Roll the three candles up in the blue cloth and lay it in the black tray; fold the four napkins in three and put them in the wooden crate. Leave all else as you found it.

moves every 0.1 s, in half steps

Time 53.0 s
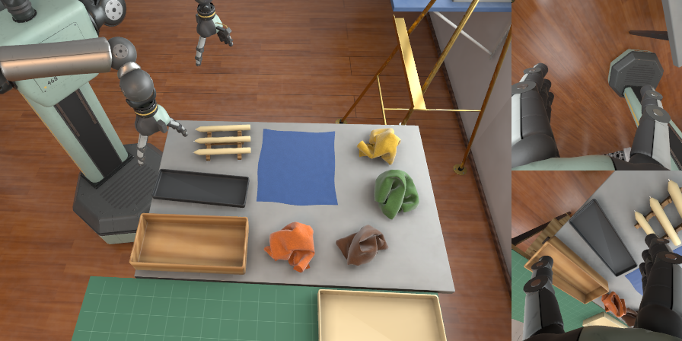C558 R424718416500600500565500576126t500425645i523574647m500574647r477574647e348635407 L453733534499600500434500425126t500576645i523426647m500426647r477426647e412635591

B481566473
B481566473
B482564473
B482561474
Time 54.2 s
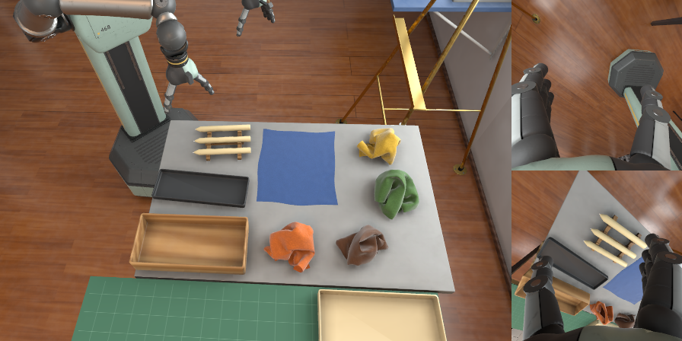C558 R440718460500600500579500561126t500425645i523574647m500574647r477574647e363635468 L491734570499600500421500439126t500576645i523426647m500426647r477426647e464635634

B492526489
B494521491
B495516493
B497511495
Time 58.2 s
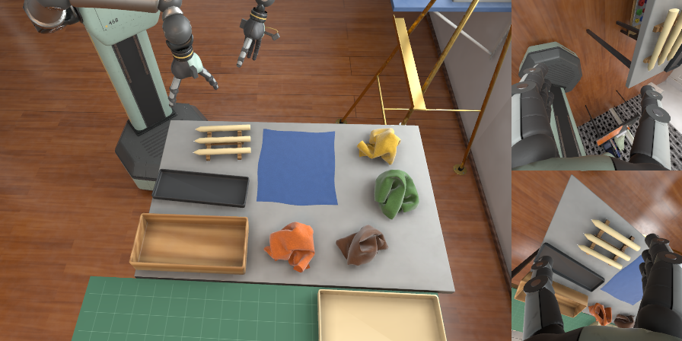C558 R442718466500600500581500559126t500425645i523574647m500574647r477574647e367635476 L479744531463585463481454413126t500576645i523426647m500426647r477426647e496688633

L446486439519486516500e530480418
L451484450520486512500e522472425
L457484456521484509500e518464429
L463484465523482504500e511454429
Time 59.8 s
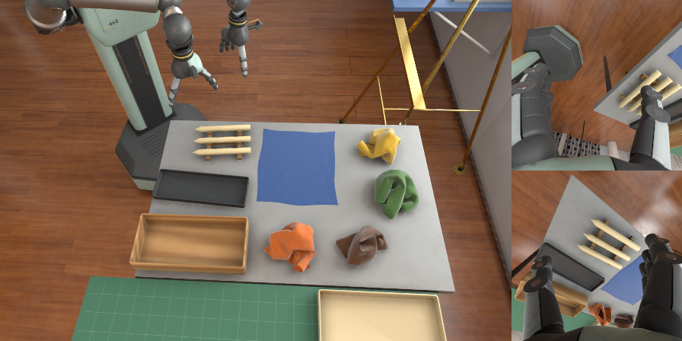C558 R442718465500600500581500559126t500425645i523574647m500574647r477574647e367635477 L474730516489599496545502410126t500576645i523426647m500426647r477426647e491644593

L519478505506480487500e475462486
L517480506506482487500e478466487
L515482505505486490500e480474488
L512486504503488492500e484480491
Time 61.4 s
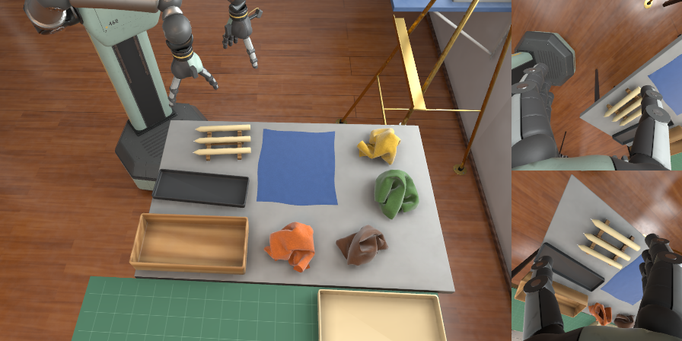C558 R442718465500600500581500559126t500425645i523574647m500574647r477574647e367635477 L479725518500600500559500419126t500576645i523426647m500426647r477426647e484634591

R489500500500494500500t500501500i500499500m500499500r500499500
R478502500500488500500
R467504498500482500500t500502501
R460508496500476500500t500509503i500495501m500495501r500495501 L496498500
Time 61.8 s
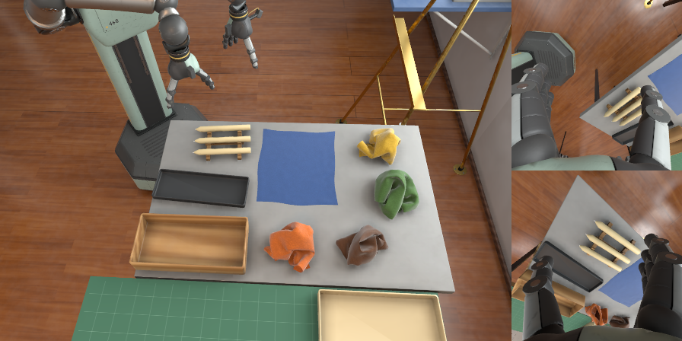C558 R439719465500600500576500565126t500426645i523573647m500573647r477573647e363634475 L479725518500600500559500419126t500576645i523426647m500426647r477426647e484634591

R454508496500470500500t500502500i500497500m500497500r500497500
R451508495500468500500t500503501i500499501m500499501r500499501
R449508496500468500500t500512503i500494502m500494502r500494502e457488484
R447510497500466500500t500499498i500498499m500498499r500498499e458490486
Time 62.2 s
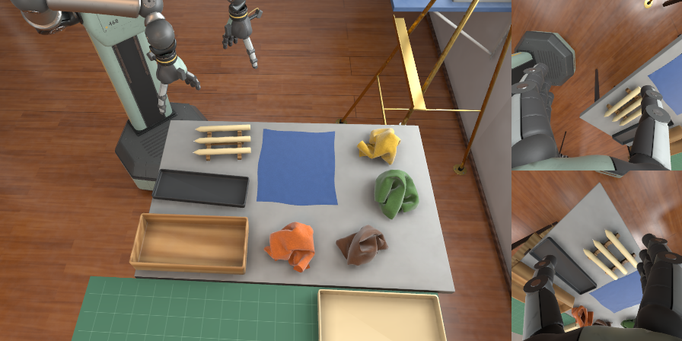C558 R429721464500600500558500581120t500432647i523569648m500569648r477569648e354632470 L479725518500600500559500419126t500576645i523426647m500426647r477426647e484634591

R449510496502466499500t500499498e458492486
R449510496502468499500t500497497i500500498m500500498r500500498
R449510496500468500500t500501498i500497499m500497499r500497499
R449510496500466500500t500503499i500496500m500496500r500496500
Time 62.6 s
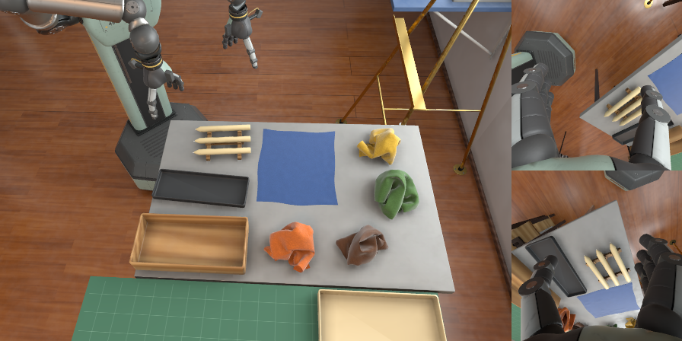C558 R418724463501600500536500593115t500432645i523565647m500565647r477565647e344630467 L479725518500600500559500419126t500576645i523426647m500426647r477426647e484634591

R449508496500466500500t500504500i500495500m500495500r500495500
R449510496500466500500t500504500i500495500m500495500r500495500
R451510495500468500500i500495500m500495500r500495500
R449510496501468502500t500503500i500495500m500495500r500495500
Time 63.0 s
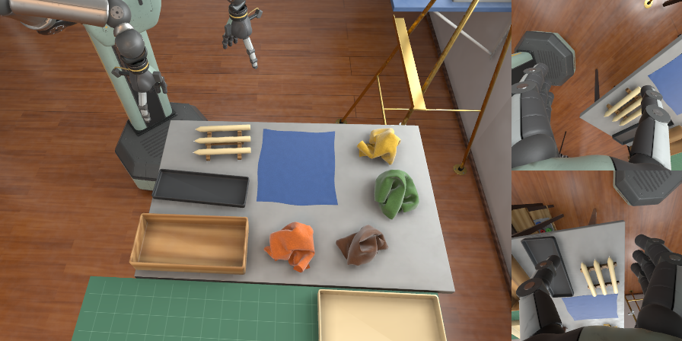C558 R408726462501600500511500599105t500437645i523559647m500559647r477559647e334630465 L479725518500600500559500419126t500576645i523426647m500426647r477426647e484634591

R449510496501468502500t500503500i500496500m500496500r500496500
R449508496500466500500t500503500i500495500m500495500r500495500
R451508495500466500500t500504500
R449510496500468500500t500504500i500496500m500496500r500496500e460516485
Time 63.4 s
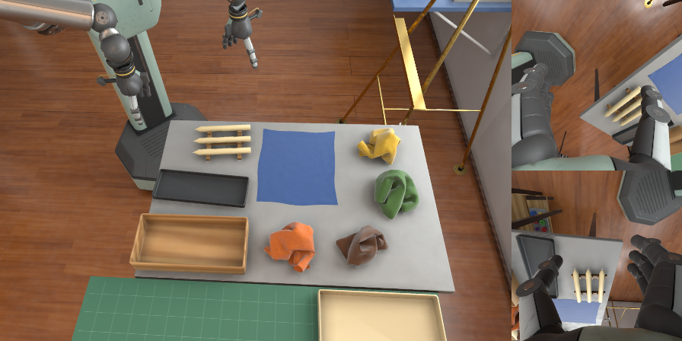C558 R397728461500600500486500599096t500440645i523554647m500554647r477554646e325630464 L479725518500600500559500419126t500576645i523426647m500426647r477426647e484634591

R450510498500468500500t500504500i500496500m500496500r500496500e457520484
R449510496500466500500t500504500i500496500m500496500r500496500e457520484
R451508495500466500500t500504500i500496500m500496500r500496500
R452508497500468500500t500504500i500496500m500496500r500496500
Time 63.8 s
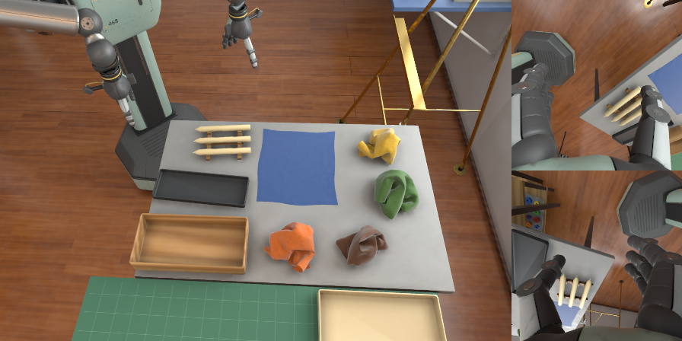C558 R386731460501600500462500592088t500444645i523550646m500550646r477550646e315634461 L479725518500600500559500419126t500576645i523426647m500426647r477426647e484634591

R454508498500470500500t500504500
R461508498500474500500t500505500i500497500m500497500r500497500e467516493
R469506497500480500500t500505500e476516492
R478504498501486502500t500505500e486510497
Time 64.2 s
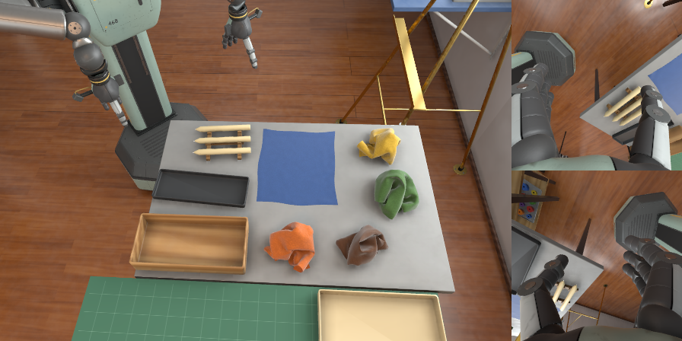C558 R378733459501600500444500583080t500449645i523546646m500546646r477546646e306636460 L479725518500600500559500419126t500576645i523426647m500426647r477426647e484634591

R487502501499492503500t500503500i500498500m500498500r500498500
Rt500509500i500494500m500494500r500494500
R499498503500500500500t500500499i500499500m500499500r500499500
R499498503t500501500i500501500m500501500r500501500
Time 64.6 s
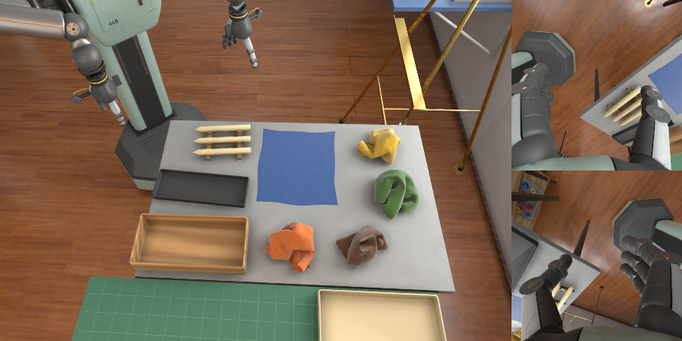C558 R377733459500600500441500581071t500455645i523543646m500543646r477543646e305637460 L479725518500600500559500419126t500576645i523426647m500426647r477426647e484634591

Rt500498500
B501503498
B503509494
B506516490
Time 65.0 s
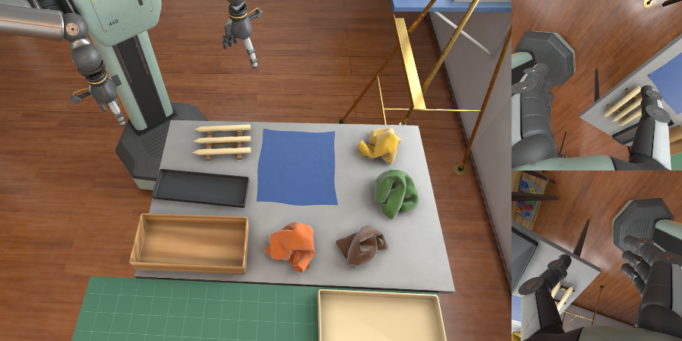C558 R377733459500600500442500581075t500453645i523545646m500545646r477545646e306637461 L479725517500600500558500419126t500576645i523426647m500426647r477426647e486634591

B509522486
B511528483
B514534479
B516539475
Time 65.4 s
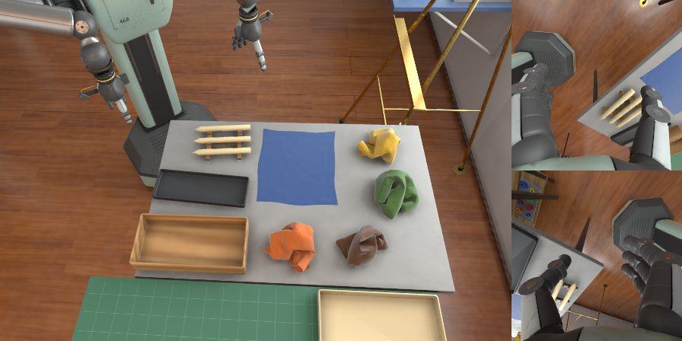C558 R383733461500600501446500584075t500453645i523545646m500545646r477545646e312637467 L489725514500600500554500416126t500576645i523426647m500426647r477426647e499634587

B518543472
B519548469
B521553466
B523557464
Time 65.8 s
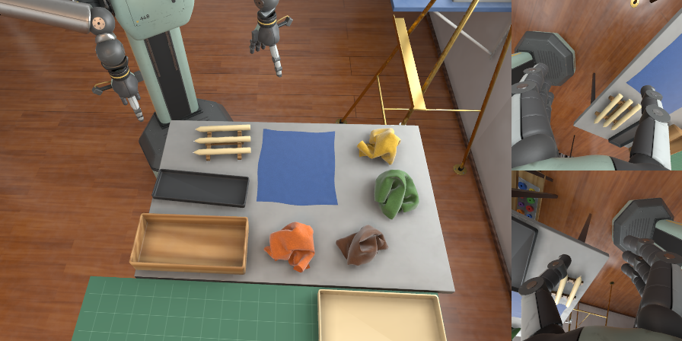C558 R394733465500600500454500589075t500453645i523545646m500545646r477545646e324637477 L504725507500600500546500411126t500576645i523426647m500426647r477426647e521634579

B525559463
B527562460
B528565458
B528566457
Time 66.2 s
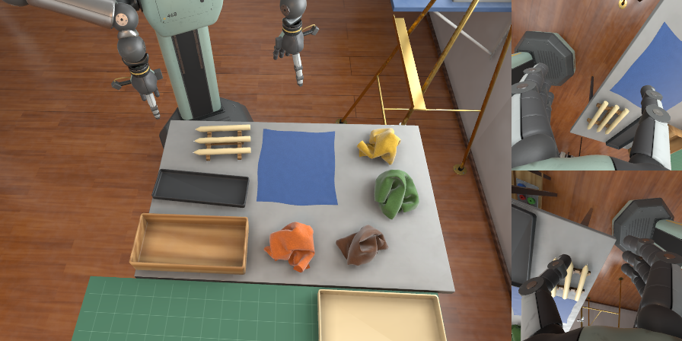C558 R409733467500600500465500594075t500453645i523545646m500545646r477545646e341637487 L523725496500600500535500406126t500576645i523426647m500426647r477426647e548634565

B528566457
B528567457
B528567457
B528566458
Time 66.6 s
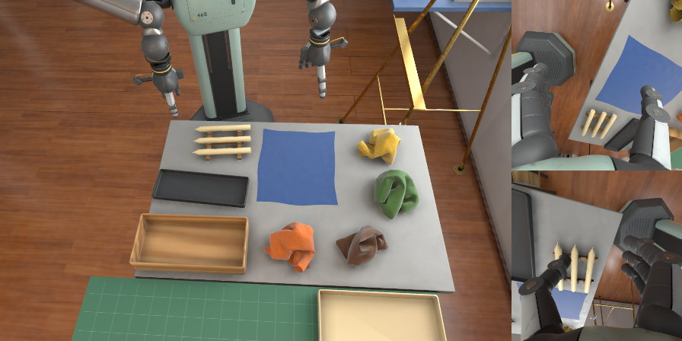C558 R425733468500600500478500597075t500453645i523545646m500545646r477545646e360637497 L542725482500600500522500402126t500576645i523426647m500426647r477426647e576634547

B527564458
B526562460
B525559462
B524557464
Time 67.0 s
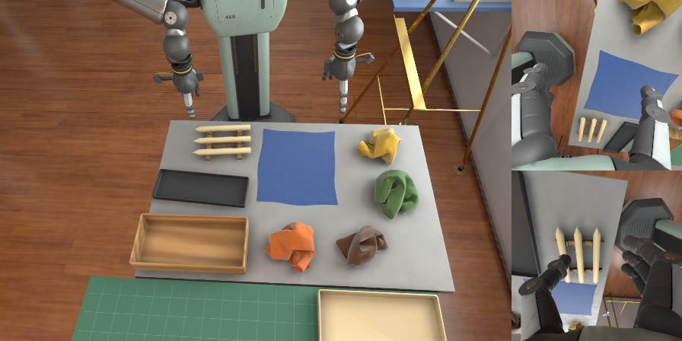C558 R440733467500600500490500599075t500453645i523545646m500545646r477545646e379637503 L558725466500600500510500401126t500576645i523426647m500426647r477426647e599634527

B522553466
B519548469
B518544472
B516539475
